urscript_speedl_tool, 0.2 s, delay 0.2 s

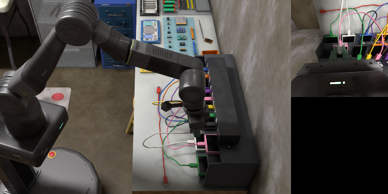R 171 956 665, 17 99 0, -4 1 100, 15. Camera 1158, 0 76 65, 100 0 0

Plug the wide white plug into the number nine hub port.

speedl(in_tool([-0.041, 0.000, 0.018, 0.00, 0.00, 0.02]), a=5)
rq_move(254)
